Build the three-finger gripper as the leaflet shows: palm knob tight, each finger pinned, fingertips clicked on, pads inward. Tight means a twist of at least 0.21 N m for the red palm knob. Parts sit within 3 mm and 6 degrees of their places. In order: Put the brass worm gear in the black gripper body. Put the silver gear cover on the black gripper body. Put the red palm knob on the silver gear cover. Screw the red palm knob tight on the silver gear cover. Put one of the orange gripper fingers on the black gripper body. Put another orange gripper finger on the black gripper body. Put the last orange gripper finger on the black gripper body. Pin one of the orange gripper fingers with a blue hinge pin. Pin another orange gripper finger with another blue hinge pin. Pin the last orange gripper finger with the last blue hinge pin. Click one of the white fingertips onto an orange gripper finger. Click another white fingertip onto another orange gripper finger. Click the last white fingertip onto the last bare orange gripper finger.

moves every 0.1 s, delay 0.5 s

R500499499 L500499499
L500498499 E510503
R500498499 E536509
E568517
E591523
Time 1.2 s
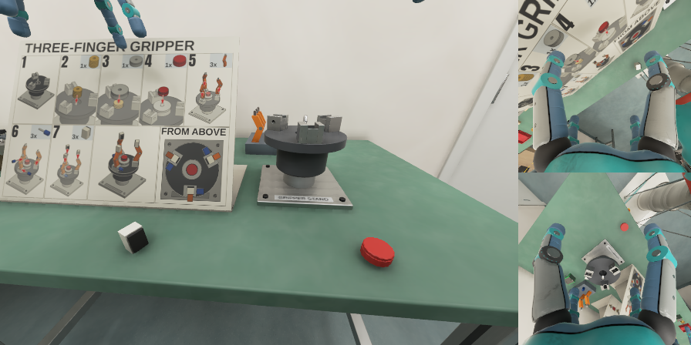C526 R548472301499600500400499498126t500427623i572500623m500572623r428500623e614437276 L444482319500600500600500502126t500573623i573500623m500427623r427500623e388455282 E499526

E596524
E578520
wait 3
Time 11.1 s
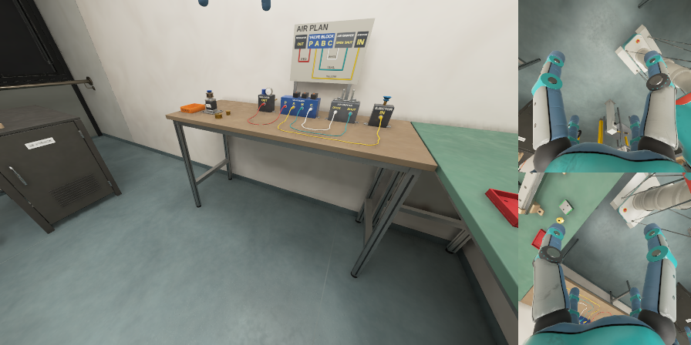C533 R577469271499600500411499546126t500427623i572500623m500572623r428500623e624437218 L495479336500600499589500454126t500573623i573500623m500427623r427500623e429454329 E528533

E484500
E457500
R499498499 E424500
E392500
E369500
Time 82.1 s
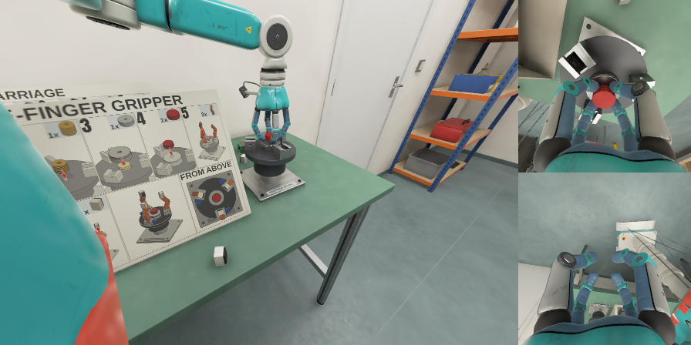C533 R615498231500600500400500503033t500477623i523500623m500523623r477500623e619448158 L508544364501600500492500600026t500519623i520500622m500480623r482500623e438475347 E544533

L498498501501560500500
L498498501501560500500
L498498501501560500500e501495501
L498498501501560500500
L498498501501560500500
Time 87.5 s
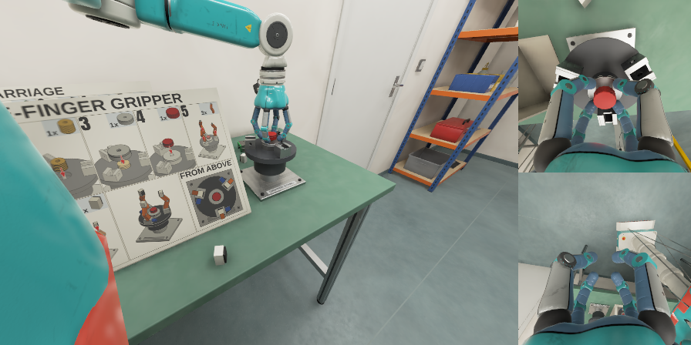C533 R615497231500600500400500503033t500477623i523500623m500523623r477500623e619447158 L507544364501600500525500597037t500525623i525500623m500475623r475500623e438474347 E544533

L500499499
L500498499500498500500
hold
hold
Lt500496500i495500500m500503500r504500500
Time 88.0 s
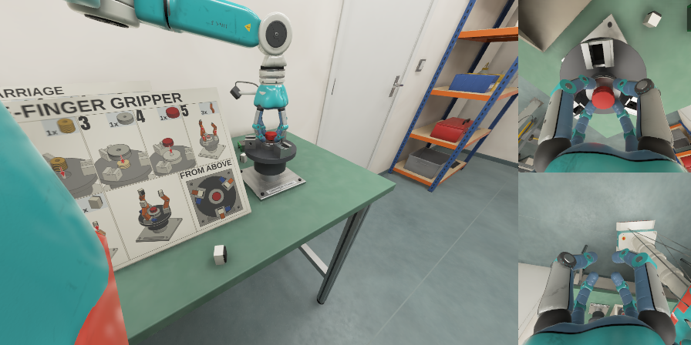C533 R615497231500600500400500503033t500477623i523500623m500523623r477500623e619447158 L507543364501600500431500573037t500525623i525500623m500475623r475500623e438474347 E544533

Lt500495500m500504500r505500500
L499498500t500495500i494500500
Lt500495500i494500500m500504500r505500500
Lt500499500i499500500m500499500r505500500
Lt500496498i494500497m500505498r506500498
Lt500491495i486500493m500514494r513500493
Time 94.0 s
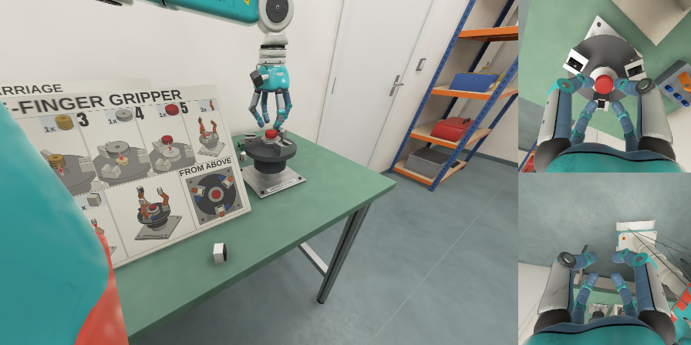C533 R615496231500600500400500503033t500477623i523500623m500523623r477500623e618447158 L507534364501600500408501462038t500526623i528500623m500475622r475500622e437467347 E544533

L473476515500473500500t500496500i495500500m500505500r505500500
L470478516499471501500t500496500i495500500m500505500r505500500
L468482518499471501500t500496500i495500500
L467487519500471500500t500498499i496500498m500505498r504500498
L465492520500470500500t500493497i489500495m500512495r511500495
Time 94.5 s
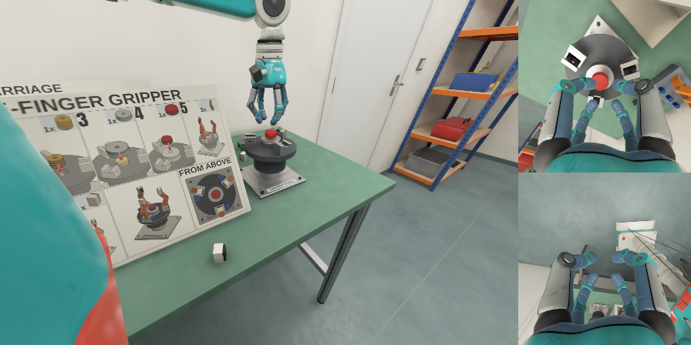C533 R615496231500600500400500503033t500477623i523500623m500523623r477500623e618447158 L504531366501600500413501452034t500523623i524500623m500476623r477500623e436466347 E544533

L465495519500470500500t500498500i497500499m500504499r504500499
L465500519500471501500t500494498i491500497m500509496r509500497
L466506520500471501500t500491496i487500494m500513493r513500494
L467512519500471501500t500503502i505500503m500494503r494500503
L469516518500471500500m500490504
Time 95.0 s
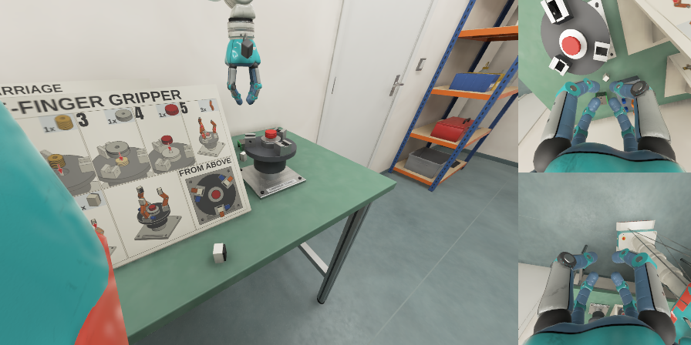C533 R615496231500600500400500503033t500477623i523500623m500523623r477500623e618447158 L488522375500600500450500413022t500518622i518500622m500483623r483500622e424460344 E544533

L472521516500471500500r490500504
L474525515500471501500t500503501
L478526512500473501500
L484523509501478500500e500506501
L491513505501487500500e501503501
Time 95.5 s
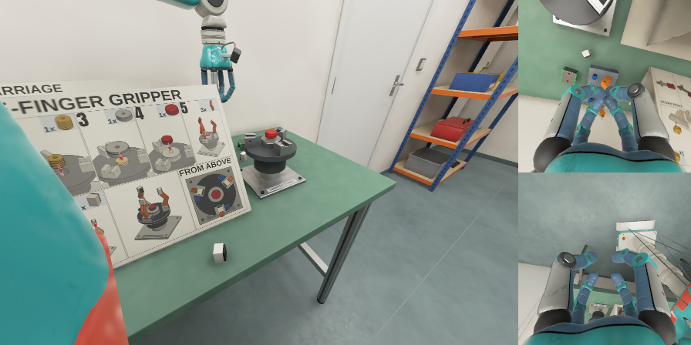C533 R615496231500600500400500503033t500477623i523500623m500523623r477500623e618447158 L470525386499600499503499400009t500513621i510500620m500490620r490500620e415459341 E544533

Le500501500
hold
hold
L500506499500500500500
L500514499500499499500
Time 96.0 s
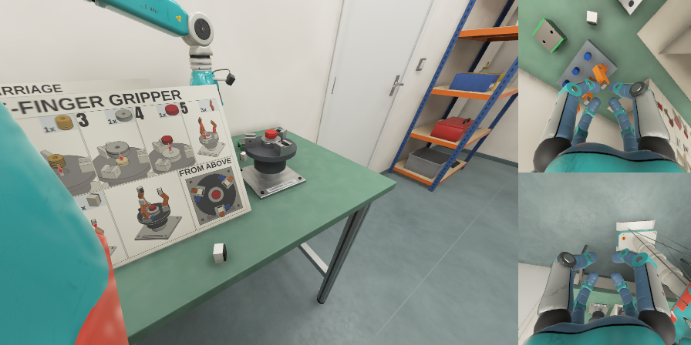C533 R615496231500600500400500503033t500477623i523500623m500523623r477500623e618447158 L458539393499600499549500413022t500518623i518500623m500482623r483500623e413463341 E544533

L500517500
L500514500
L500507499
hold
hold
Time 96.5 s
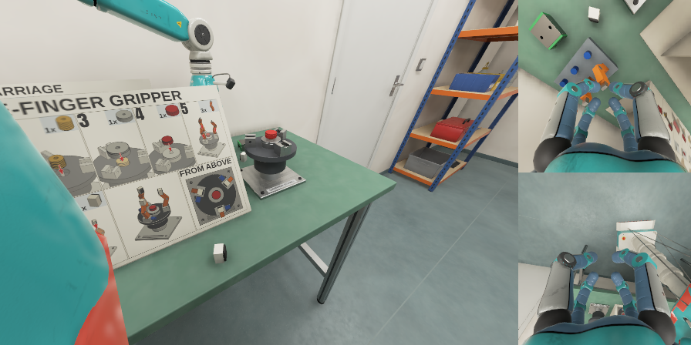C533 R615496231500600500400500503033t500477623i523500623m500523623r477500623e618447158 L458542393499600499550500414022t500518623i518500623m500482623r483500623e413464341 E544533

L499498500
Lt500496500i495500500m500503500r504500500
L499498500t500495500i494500500m500504500r505500500
L498497500t500495500m500504500r505500500
Lt500495500i494500499m500505500r505500500
Lt500495500i494500499m500505500r505500500
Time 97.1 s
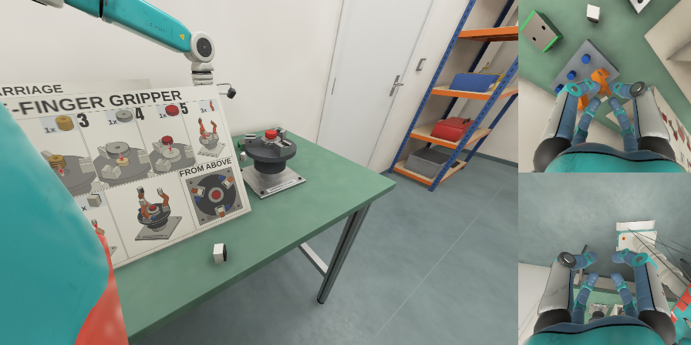C533 R615496231500600500400500503033t500477623i523500623m500523623r477500623e618447158 L458547393499600499551500414022t500518623i518500623m500482623r483500623e414467342 E544533

Lt500495500i494500500m500505500r505500500
Lt500495500i495500500m500505500r506500500
Lt500499499i499500499m500501499r503500499
L499498499t500494496i491500495m500509495r509500495
L499493499t500489493i484500490m500516490r516500490
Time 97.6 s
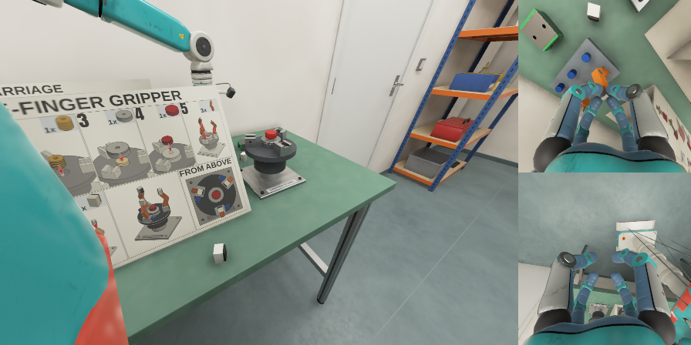C533 R615496231500600500400500503033t500477623i523500623m500523623r477500623e618447158 L458547393499600499551500414013t500512623i512500623m500486623r487500623e414467342 E544533

L500487500t500488493i482500489m500518490r517500489
L500483500t500490494i486500491m500514492r513500491
L500482499t500491495r513500492
L500479499
L499479499
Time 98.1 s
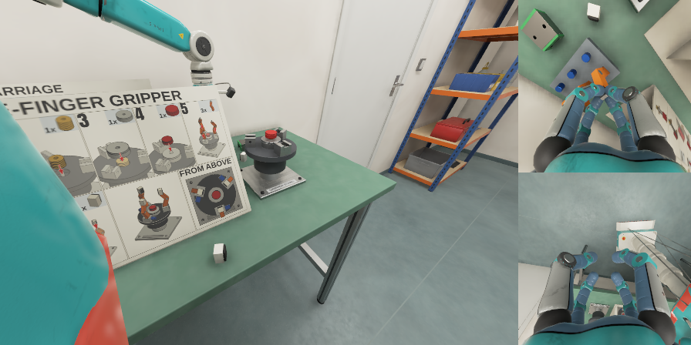C533 R615496231500600500400500503033t500477623i523500623m500523623r477500623e618447158 L458546393499600499551500414008t500510624i509500624m500488624r491500624e414467342 E544533

L499485499
hold
L500498500
hold
L502497498500502500500
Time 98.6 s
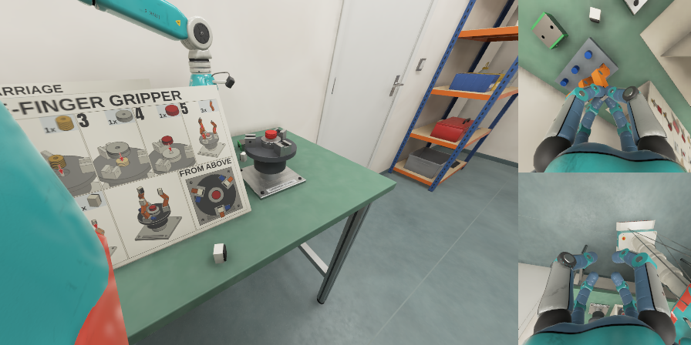C533 R615496231500600500400500503033t500477623i523500623m500523623r477500623e618447158 L458540393499600499551500414006t500509623i508500623m500489623r492500623e413464341 E544533

L510488491501509500500
L521478484501517500500
L529471478500524500500
L533468475499527500500
L534467474499528500500e510489502
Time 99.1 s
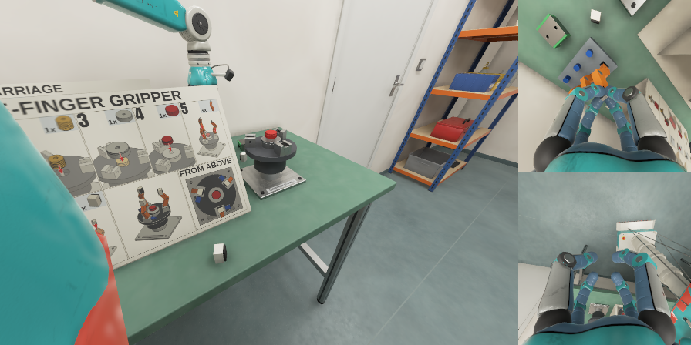C533 R615496231500600500400500503033t500477623i523500623m500523623r477500623e618447158 L458535393499600499551500414006t500509623i508500623m500489623r492500623e412462341 E544533

L534467474500528499500e512489503
L534467474500528499500
L534468474500528500500
L535470473499529500500
L536472473499529500500
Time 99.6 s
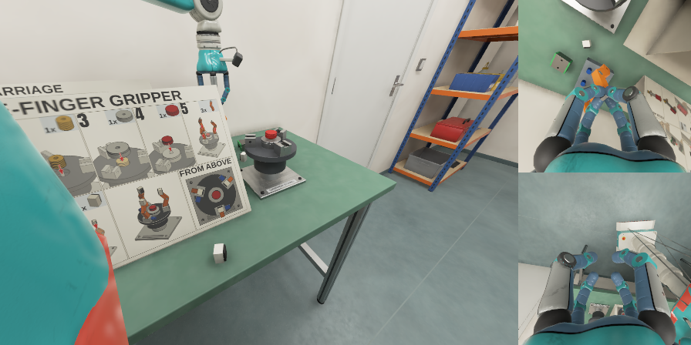C533 R615496231500600500400500503033t500477623i523500623m500523623r477500623e618447158 L470525384499600500520500402006t500509623i508500623m500489623r492500623e413459341 E544533

L538476472500528499500
L539483470500528499500
L539496470500528499500
L537509472500527500500e530503504
L529517479500522500500e525507503
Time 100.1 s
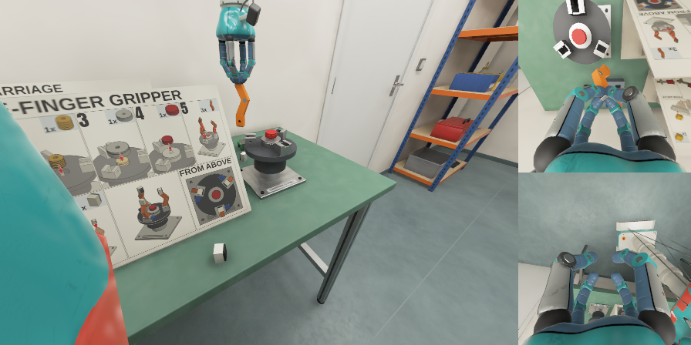C533 R615496231500600500400500503033t500477623i523500623m500523623r477500623e619447158 L489508371500600499467499406006t500509623i508500623m500489623r492500623e422454343 E544533

L518518486500517499500e515509502
L508512493500509499500
L501503497500503500500
hold
hold
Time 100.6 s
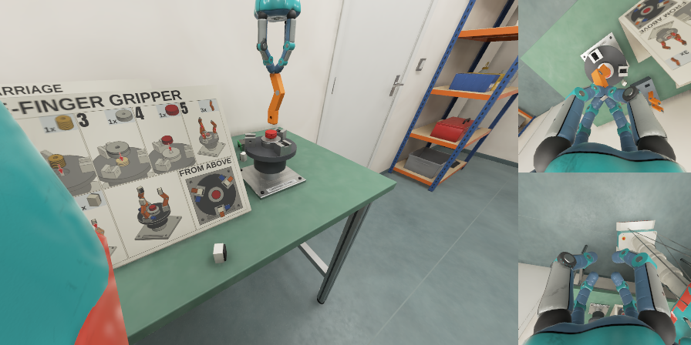C533 R615496231500600500400500503033t500477623i523500623m500523623r477500623e618447158 L510504356500600499424500435006t500509623i508500623m500489623r492500623e438455346 E544533

Re501495499 L499503499e498497500
L498507497
L498508497
L498508499
L500506500
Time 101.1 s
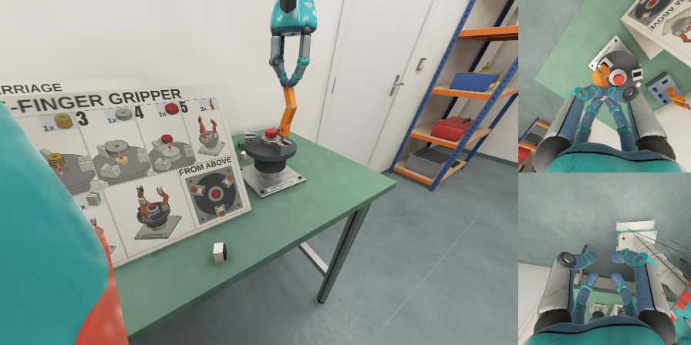C533 R615495231500600500400500503033t500477623i523500623m500523623r477500623e618447158 L515509352500600499414500448006t500509623i508500623m500489623r492500623e443457347 E544533

L500506499
L499503499
hold
hold
hold
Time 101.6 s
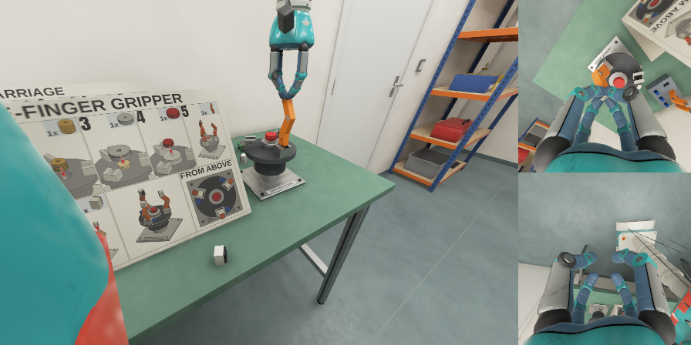C533 R615498231500600500400500503033t500477623i523500623m500523623r477500623e619447158 L515515351501600499415500448006t500509623i508500623m500489623r492500623e442459347 E544533

L499501499
L499505499
L499507500
L500506500
L500505499
L500504499
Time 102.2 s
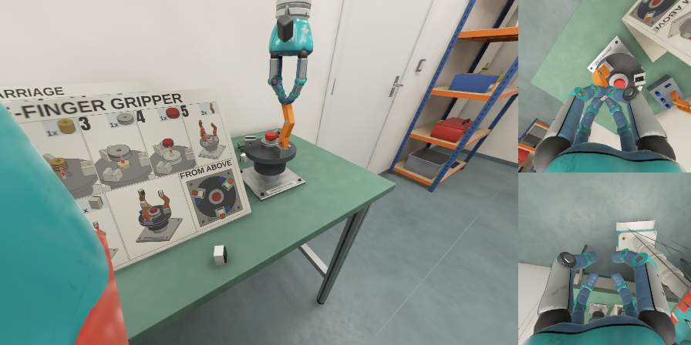C533 R615497231500600500400500503033t500477623i523500623m500523623r477500623e619447158 L515517351500600499415500448006t500509623i508500623m500489623r492500623e442460347 E544533

hold
L499499499
Lt500490494i485500491m501515492r514500492
Lm501515492
Lt500492496i488500494m501512494r511500494
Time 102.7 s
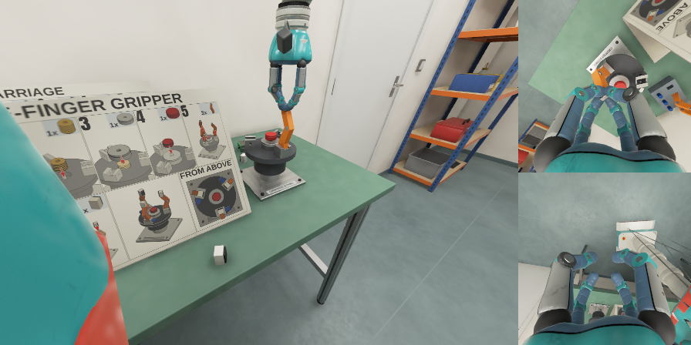C533 R615497231500600500400500503033t500477623i523500623m500523623r477500623e619447158 L515521351500600499415500448006t500509623i508500623m500489623r492500623e442462347 E544533

Lt500497499i496500498m500504498r504500498
Lt500501500i501500500m500499500r499500500
Lt500502500i502500500m500498500r498500500
Lt500503500i503500500m500497500r497500500
Lt500504500i504500500m500496500r496500500
Lt500507500i508500500m500493500r493500500
Li506500500m500496500
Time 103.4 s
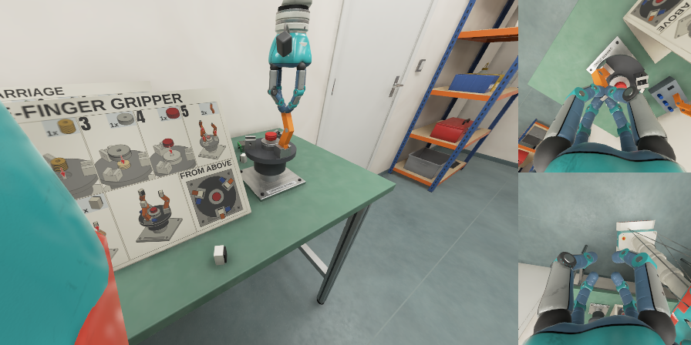C533 R615497231500600500400500503033t500477623i523500623m500523623r477500623e619447158 L515522351501600499415500448007t500509623i509500623m500489623r491500623e442462347 E544533

Li505500500
hold
L500497500
L500491500
L499484499
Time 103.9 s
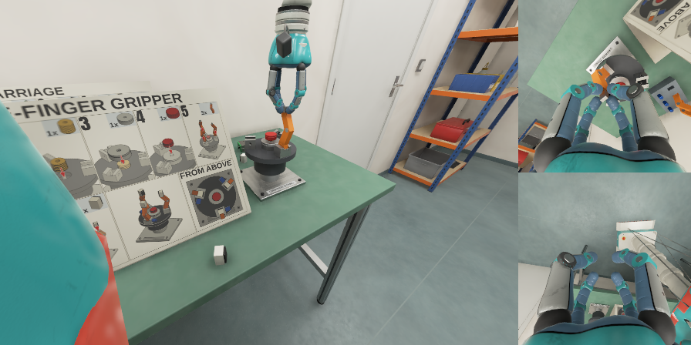C533 R615497231500600500400500503033t500477623i523500623m500523623r477500623e619447158 L515522351500600499415500448019t500515623i514500623m500483623r486500623e442462347 E544533

L499480499
L499480499
L499486500
hold
hold
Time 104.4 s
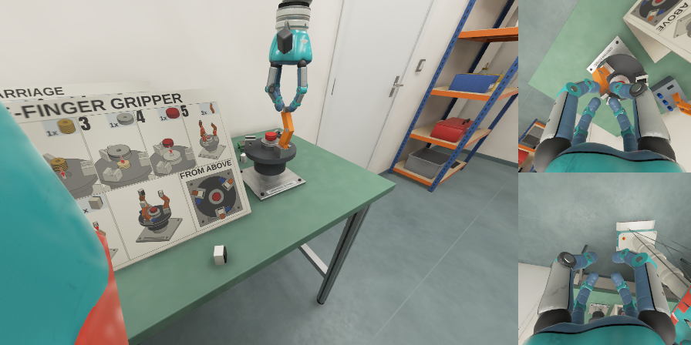C533 R615497231500600500400500503033t500477623i523500623m500523623r477500623e619447158 L515520351501600499415500448022t500518623i518500623m500482623r483500623e442462347 E544533

hold
L487492510500491500500
L473487521500481500500
L463491529500475500500
L459500533500473500500
L458508534500472500500
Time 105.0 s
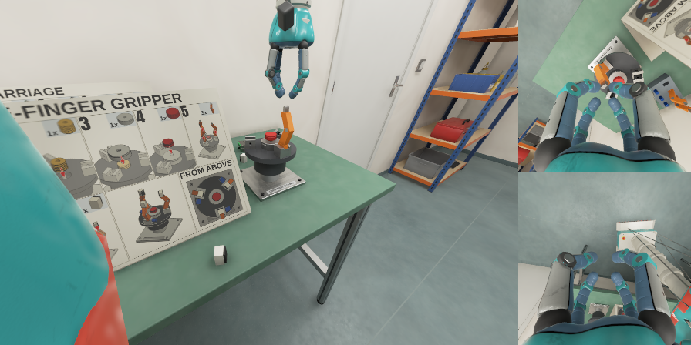C533 R615497231500600500400500503033t500477623i523500623m500523623r477500623e619447158 L515514351501600499415500448022t500518623i518500623m500482623r482500623e442459347 E544533

L459514534500472500500
L460518533500472501500
L461521532500472501500
L461522532500472500500e484502495
L461523532500472500500
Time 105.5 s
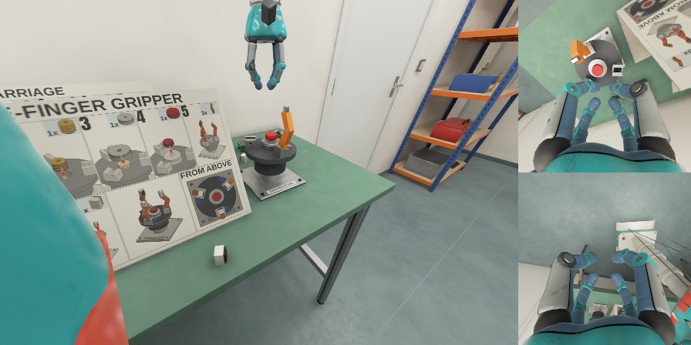C533 R615497231500600500400500503033t500477623i523500623m500523623r477500623e619447158 L501512363501600499437500423022t500518623i518500623m500482623r482500623e430457346 E544533

L462523531501472501500
L462523531501473501500
L462522532501473500500
L463522530500473500500
L469519525500477500500
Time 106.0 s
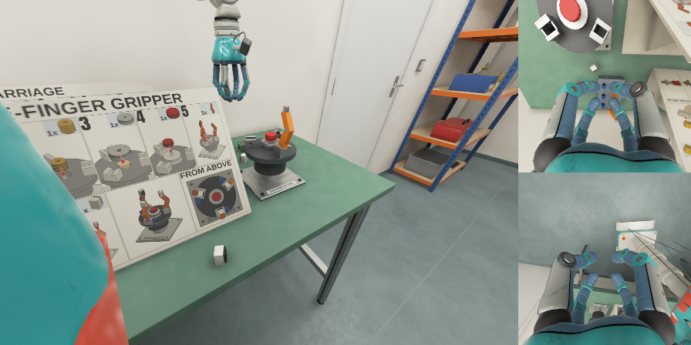C533 R615497231500600500400500503033t500477623i523500623m500523623r477500623e619447158 L479522381500600499485499401022t500518623i518500623m500482623r482500623e418459343 E544533

L477514519501483500500
L487506510501491500500
L496501503
hold
L500498499
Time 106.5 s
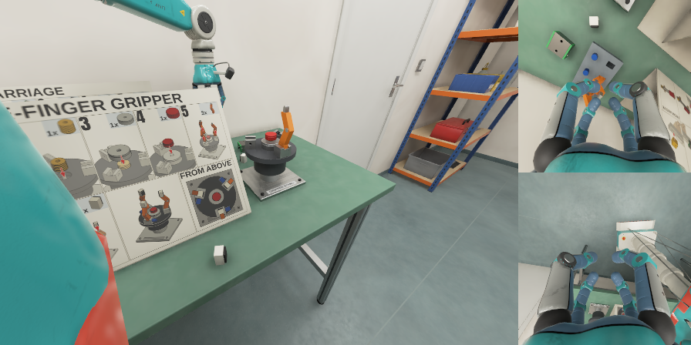C533 R615497231500600500400500503033t500477623i523500623m500523623r477500623e619447158 L458536398500600499536499407022t500518623i518500623m500482623r482500623e416464342 E544533

L499499499
L499505500500500501500
L500511500
L500512500
L499510500
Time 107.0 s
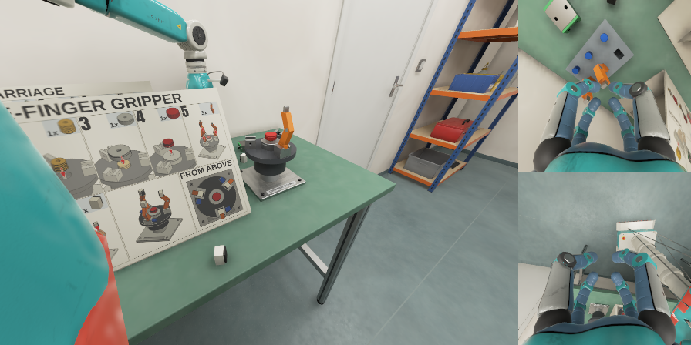C533 R615497231500600500400500503033t500477623i523500623m500523623r477500623e619447158 L452540404500600500550500414022t500518623i518500623m500482623r482500623e417467343 E544533

L500509500
L500508499
L499505499
hold
hold
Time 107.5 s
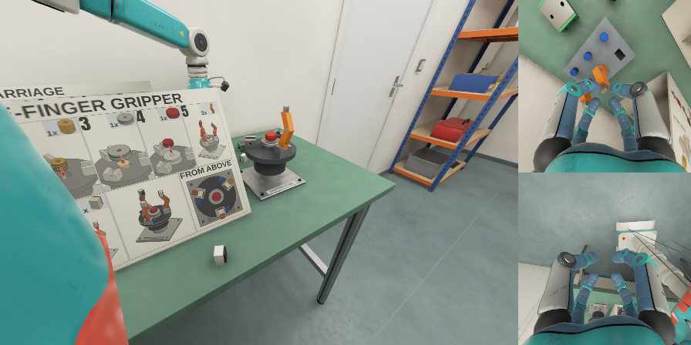C533 R615497231500600500400500503033t500477623i523500623m500523623r477500623e619447158 L452544404499600500550500414022t500518623i518500623m500482623r482500623e418469343 E544533

hold
Lt500495500i495500500m500505500r505500500
L500498500
Lt500495500i495500500m500505500r505500500
Lt500495500i495500500m500505500r505500500
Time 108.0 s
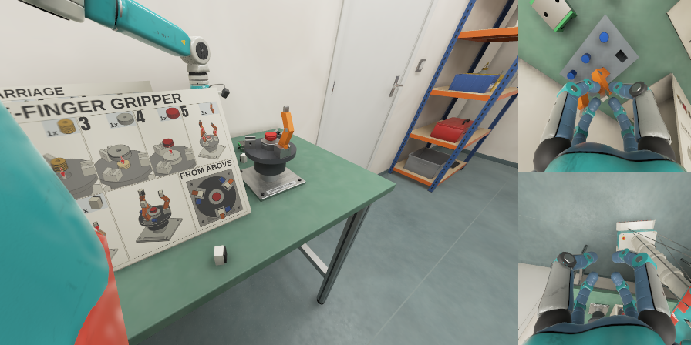C533 R615497231500600500400500503033t500477623i523500623m500523623r477500623e619447158 L452548404499600500550500413022t500518623i518500623m500482623r482500623e419471344 E544533

Lt500495500i495500500m500505500r505500500
Lt500495500i495500500m500505500r505500500
Lt500499500i494500500m500501500r506500500
Lt500500499i494500500r501500499
L500495499t500497499i498500499m500504498r504500498
L500490499t500491496i491500494m500512494r512500493
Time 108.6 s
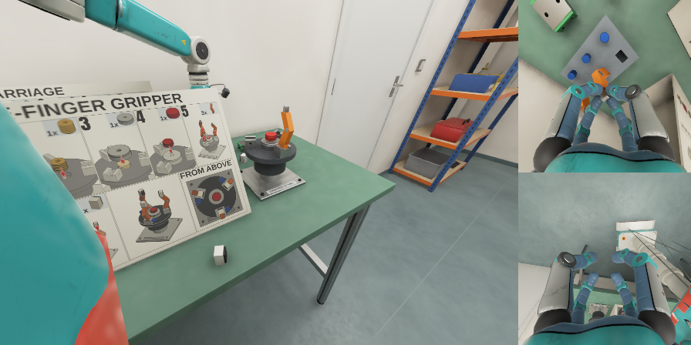C533 R615497231500600500400500503033t500477623i523500623m500523623r477500623e619447158 L452548404499600500550500413010t500511623i512500623m500488623r488500623e419471344 E544533

L499485500t500487494i486500490m500518490r518500490
L499483500
L499481499t500489494r516500491
L500478499m500516491
L499481499
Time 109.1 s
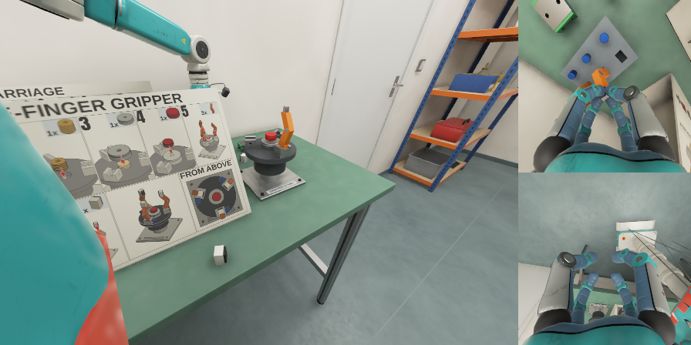C533 R615497231500600500400500503033t500477623i523500623m500523623r477500623e619447158 L452547404499600500550500413008t500510624i508500624m500488624r489500624e419471344 E544533

L499489500
hold
hold
hold
L514489493500496500500
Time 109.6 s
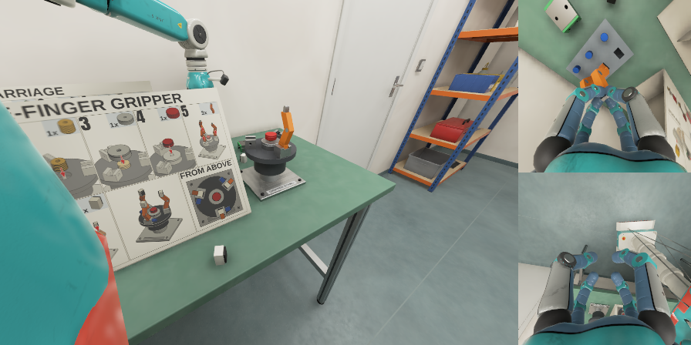C533 R615497231500600500400500503033t500477623i523500623m500523623r477500623e619447158 L452538404499600500550500413006t500509624i507500623m500490624r491500624e417467343 E544533

L528480486500492500500
L538473481500490500500
L541471480499489500500e512485502
L543469480499489500500e517487504
L543469479500489500500
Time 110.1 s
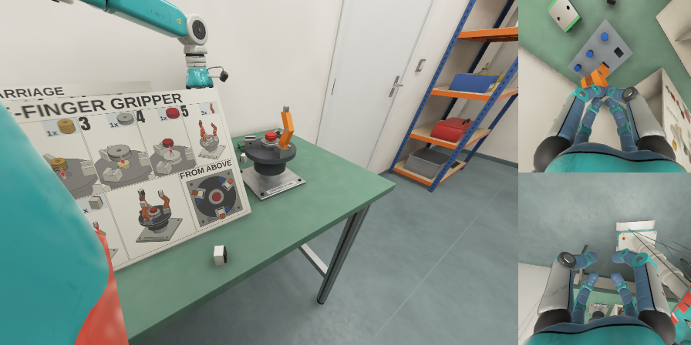C533 R615497231500600500400500503033t500477623i523500623m500523623r477500623e619447158 L452537404499600500551500414006t500509624i507500623m500490624r491500624e417466343 E544533

L543471479500489500500
L543471479499489500500
L545473478499489500500
L546477478500489500500
L548484478500488500500
